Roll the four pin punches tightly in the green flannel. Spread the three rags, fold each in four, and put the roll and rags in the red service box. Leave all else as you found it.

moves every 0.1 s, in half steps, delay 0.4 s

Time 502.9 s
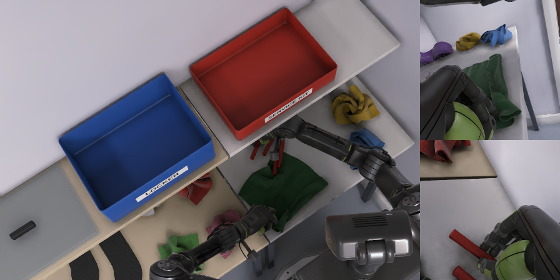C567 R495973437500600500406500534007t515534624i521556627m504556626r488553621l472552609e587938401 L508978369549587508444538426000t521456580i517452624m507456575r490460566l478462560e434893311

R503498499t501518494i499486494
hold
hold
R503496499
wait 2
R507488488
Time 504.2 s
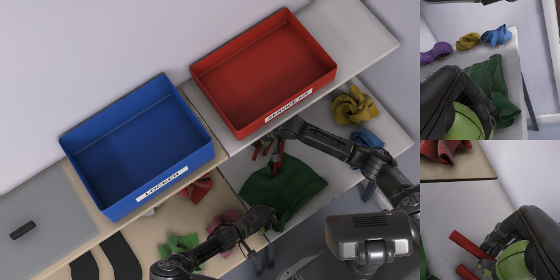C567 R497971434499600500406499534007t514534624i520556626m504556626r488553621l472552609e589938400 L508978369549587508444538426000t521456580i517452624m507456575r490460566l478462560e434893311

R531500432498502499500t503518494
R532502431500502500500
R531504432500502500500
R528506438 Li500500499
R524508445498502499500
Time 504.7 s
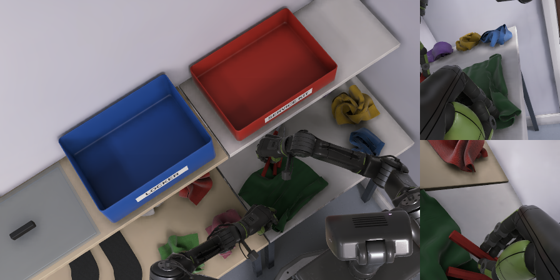C567 R505967418500600500407500536007t514534624i520556626m504556626r488553621l472552609e598944395 L508978369549587508444538426000t521456580i517452624m507456575r490460566l478462560e434893312

R522514453
R519516458 Li500502500
R515518465 Li500501500
R514520471
R512520479 Li500499500
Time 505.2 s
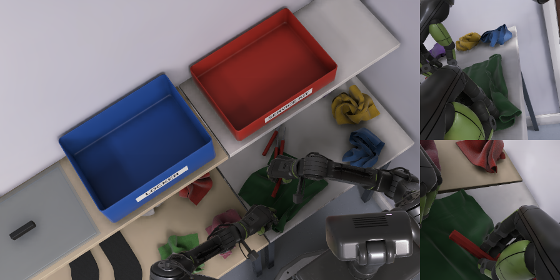C567 R513969400500600500407500537007t515534624i520556626m504556626r488553621l472552609e606949387 L508979369549587508444538426000t521456580i517453624m507456575r490460566l478462560e434893312

R510516483 Li500498500
R507512488
R507510492
R505506496
R504504497t502519494i500488496m501495498r500498499l501499500 Li499497501
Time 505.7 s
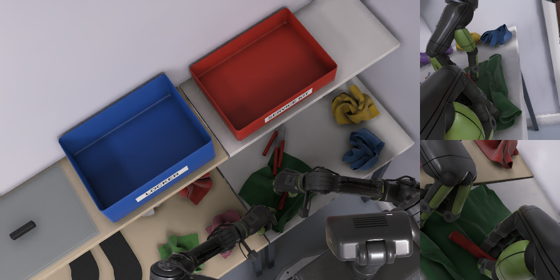C567 R517975391500600500407500538007t515534624i520556626m504556626r488553621l472552609e611951381 L508978369549587508444538426000t521456580i518455624m507456575r490460566l478462560e434893312

hold
Li499497501
R503498499 Li499496501
hold
Rt502519493i499487495r500499500 Li499496501
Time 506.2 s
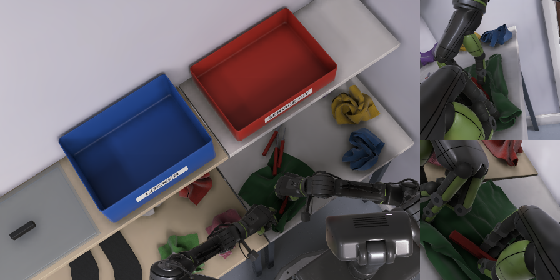C567 R518978389500600499407500538007t515534624i521556626m504556626r488553621l472552609e613952379 L508978369549587508444538426000t521456580i518455624m507456575r490460566l478462560e434893312

Rt501514495i499491496m500497498r500502500l499503500
Rt500505498i499499498m500502499r500505500l499508500 Li499495501
Rt500498500i500506500m500505500l500509500
Rt500497500i500505499m500505500r500506500l500507500 Li499495502
Ri500504499m499504500r500506501l500507500 Li499494502
Rl500505500 Li499496501
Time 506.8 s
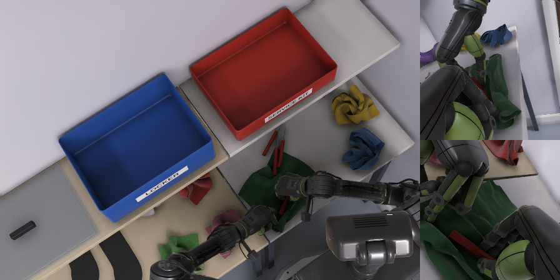C567 R518978389500600500407500538007t515534625i522556627m504556626r488553621l473551609e614952379 L508978369549587508444538426000t521456580i517453624m507456575r490460566l478462560e434893312

Ri500501500m500501500
Rr500501500 Li500501500
Ri500499500m500499500
Ri500499500 Li500502499
Li500503499
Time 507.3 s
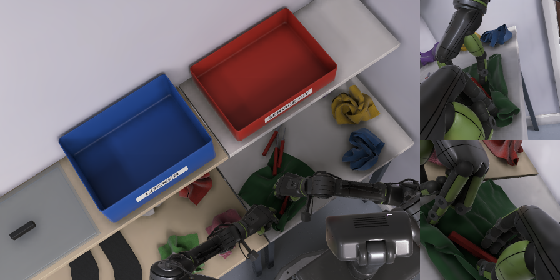C567 R518978389500600499407500538016t515532624i521562625m504562625r488561621l472562609e614952379 L508978369549587508444538426000t521456580i517448626m507456575r490460566l478462560e434893312

hold
Li500502499
Li500502499
Rt500498500i500502500m500502500r500502500l500502500 Li500502499
R501492498502500501500
R501484498
R499476502 Li500502499
R499472506
R498472515500502500500 Li500503499
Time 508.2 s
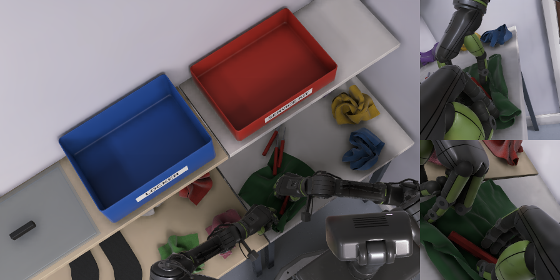C567 R518978389500600499407500538016t515531624i521562625m504562625r488563622l472565609e614952379 L508979369549587508444538426000t521456580i517452624m507456575r490460566l478462560e434894312

R495474525 Li500501500
R493478537500504500500
R491480550 Li501505498
R489482560500506500500
R488482567500506500500 Li501505498
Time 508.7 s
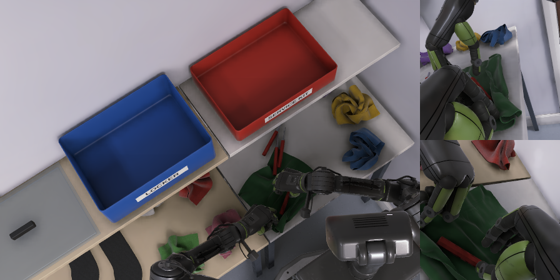C567 R517971392500600500408500538020t515529624i521564625m504564625r488565622l472566609e611951381 L508979369549587508444538426000t521456580i518454623m507456575r490460566l478462560e434894312

R489484565500506500500
R488486567502506501500 Li500503499
R488492567502506501500
R488496567500506500500
R489502565500506500500
